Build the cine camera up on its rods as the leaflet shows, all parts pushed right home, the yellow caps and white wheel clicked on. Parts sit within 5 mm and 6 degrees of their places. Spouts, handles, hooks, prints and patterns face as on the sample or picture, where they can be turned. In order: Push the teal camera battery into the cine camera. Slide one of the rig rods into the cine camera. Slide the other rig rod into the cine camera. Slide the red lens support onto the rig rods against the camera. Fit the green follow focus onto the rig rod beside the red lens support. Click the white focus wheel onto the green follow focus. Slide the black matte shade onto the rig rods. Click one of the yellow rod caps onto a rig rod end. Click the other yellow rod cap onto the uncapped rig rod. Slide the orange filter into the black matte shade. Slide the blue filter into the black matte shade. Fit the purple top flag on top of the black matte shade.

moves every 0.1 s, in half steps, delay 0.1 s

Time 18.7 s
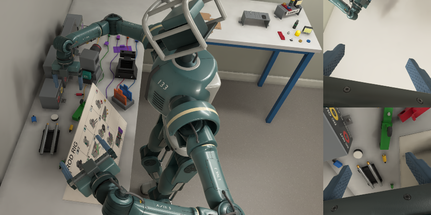C550 R423766483503598479600496495097e468724555 L463692361446525580425527440110e565700318

R462554389475492504500
R459558391475492504500
R460560392475492504500
R461560394475492504500
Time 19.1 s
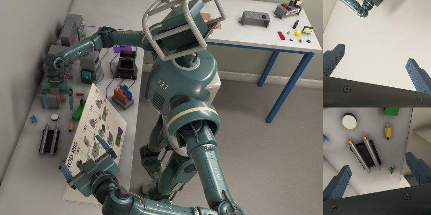C550 R416776459503593462600497502097e461732540 L463692362446525580425527440110e565700318

R463556404477494503500
R469548419480496501500
R477534442486496503500
R486522464490498503500
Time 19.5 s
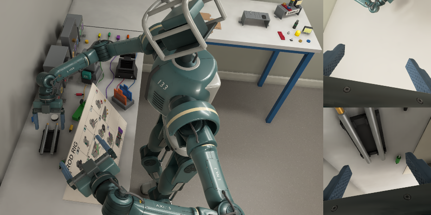C550 R408787439504585448600499507097e458740522 L463692361446525580425528440110e565700318

R492512484
hold
hold
hold
hold
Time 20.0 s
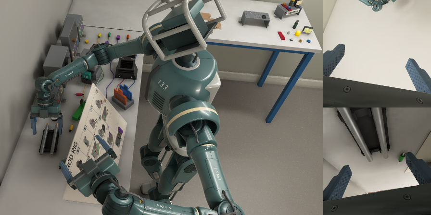C550 R407789437504584446600500507097e458741520 L463692362446525580425527440110e565700318

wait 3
R500510496
R499520489
R499538480
R499550471
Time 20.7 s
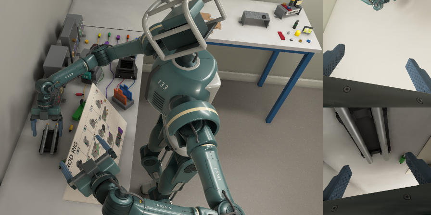C550 R407792436504584446600500507097e458742519 L463692362446525580425527440110e565700318

R499554469
R500546470
R501532479
R501520488
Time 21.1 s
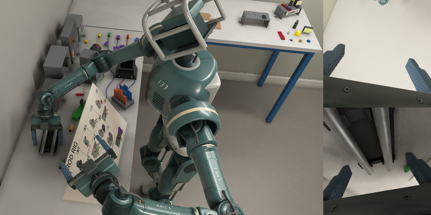C550 R407802429504584446600500508097e459745511 L463692361446525580425527440110e565700318

R500510496
hold
R500500500
R500498500500500500464
hold
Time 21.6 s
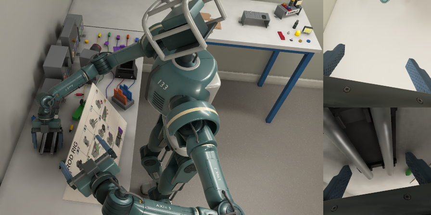C550 R407804428504584446600500507097e459746509 L463692362446525580425527440110e565700318

hold
hold
hold
hold
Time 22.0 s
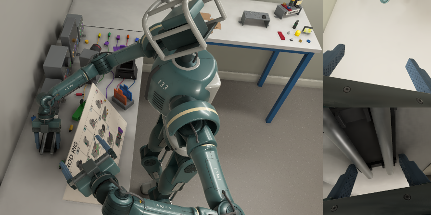C550 R407804428504584446600500507070e459746509 L463692362446525580425527440110e565700318

hold
hold
R500500500500500500495
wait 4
R496500497500504500500
R495500496500508500500
R494500492500512500500
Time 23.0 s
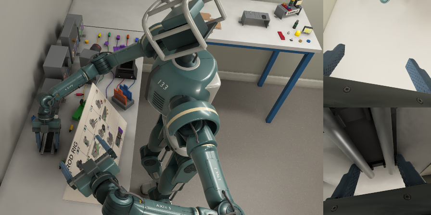C550 R407804428503584446600500507065e459746509 L463692362446525580425527440110e565700318

R490500489500518500500
R485500485500524500500
R486500482500526500500
R487500484500524500500
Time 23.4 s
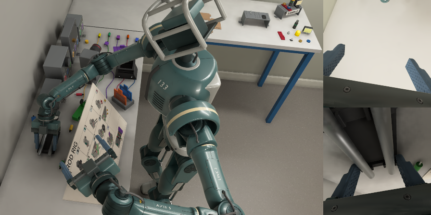C550 R405804426496584446600501494065e459746509 L463692362446525580425527440110e565700318

R487500489500522500500
R490500494500516500500
R495500496500510500500
R498500496
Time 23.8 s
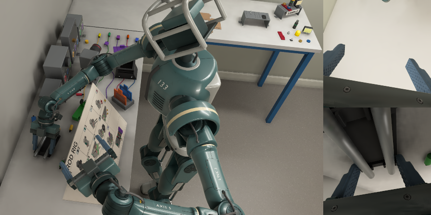C550 R403804424488584448598501479065e460746507 L463692362446525580425527440110e565700318

hold
hold
hold
R500500500500500500516
R501500502
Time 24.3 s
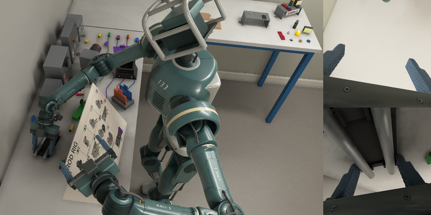C550 R402804423487584448597501477065e460746507 L463692362446525580425527440110e565700318

hold
hold
hold
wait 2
R502494504
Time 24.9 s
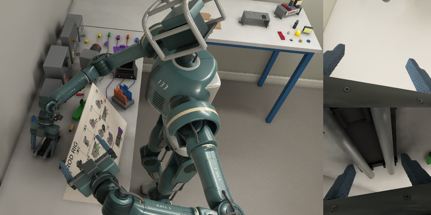C550 R402804423487584448597501477081e460746507 L463692362446525580425527440110e565700318

R502486508
R505474518
R508466528500500500460
R516462544502500499460
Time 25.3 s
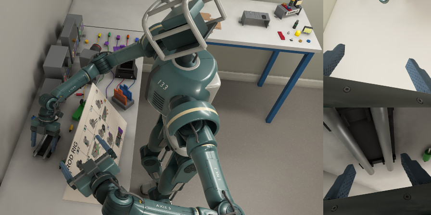C550 R403799427487584448597501477079e459745512 L463692361446525580425528440110e565700318

R524466560504500498460
R534474577508500498463
R540482590510500497500
R539490588510500497500
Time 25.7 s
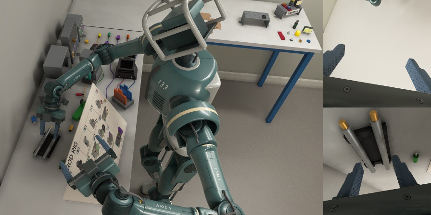C550 R409793440487587452597501476047e461744524 L463692362446525580425528440110e565700318

R536496578509500495500
R527498556
R519498535504498498500
R508498516
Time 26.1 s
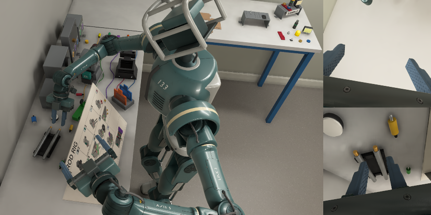C550 R416792455489589456597500477033e466742540 L463692362446525580425527440110e565700318

hold
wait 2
R498500501
R500502500
R499506498
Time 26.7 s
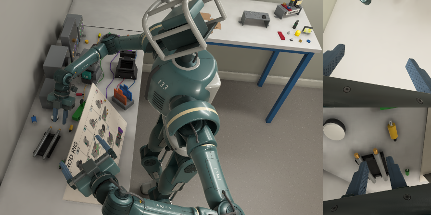C550 R416792455489589456597500477033e466742540 L463692362446525580425527440110e565700318

R499514494
R495528487500498500500
R494538480
R494540480502498499500
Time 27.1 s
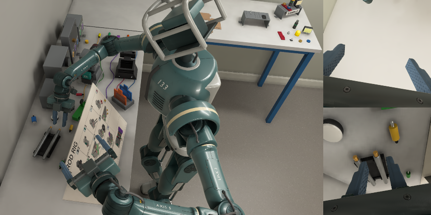C550 R415797453490589456598500478033e466744537 L463692362446525580425527440110e565700318

R495536482
R496526488
R499516494
R499506498
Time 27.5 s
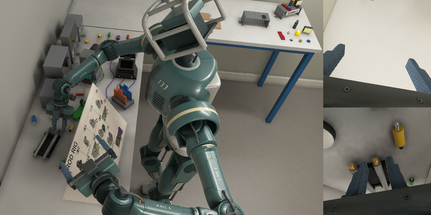C550 R415802450491590457598500479033e466746533 L463692361446525580425527440110e565700318

hold
hold
R500498500498500501467
hold
R500500500500500500500
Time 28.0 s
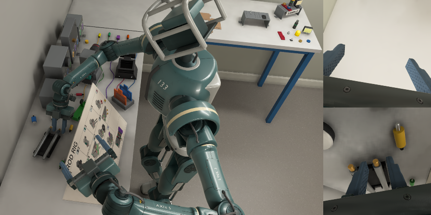C550 R415803450490589456598500479030e466746533 L463692361446525580425527440110e565700318

hold
hold
hold
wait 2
R500494500
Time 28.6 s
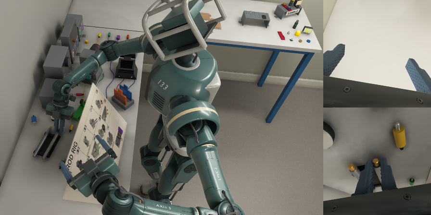C550 R415803450490589456598500479013e466746533 L463692362446525580425527440110e565700318

R501484502
R498464505
R500444513500498500500
R500418525500496500500
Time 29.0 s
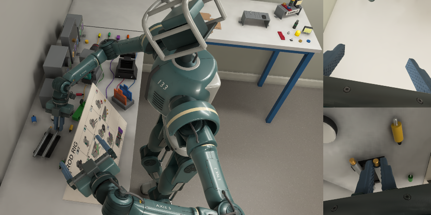C550 R414798451490590457598500479013e465745534 L463692361446525580425528440110e565700318

R501400533500494500500
R499386541502494499500e490446537
R499380546501494497500e492442536
R500378547501494497500
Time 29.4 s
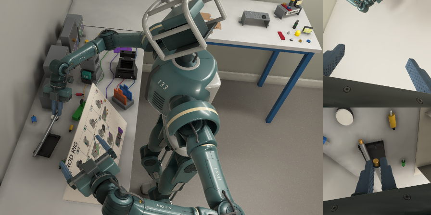C550 R414777458492590457598500482013e464736541 L463692362446525580425527440110e565700318

R500382547500494500500
R500392543500494500500
R499406537
R500434525502496499500
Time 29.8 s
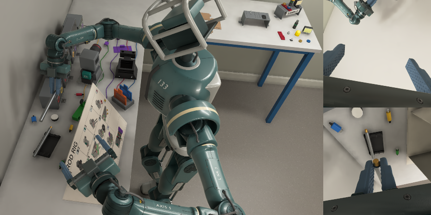C550 R414753468494590457599500486013e463726547 L463692362446525580425527440110e565699318

R499458516
R499482507
hold
hold
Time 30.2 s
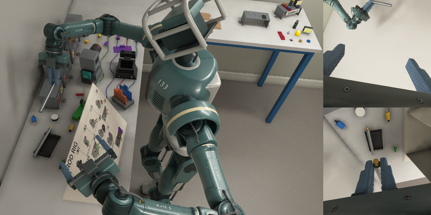C550 R414745471495590457599500487013e462721548 L463692362446525580425527440110e565699318

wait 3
B499499500
B498496499
R502498499 B496492498
B495488498
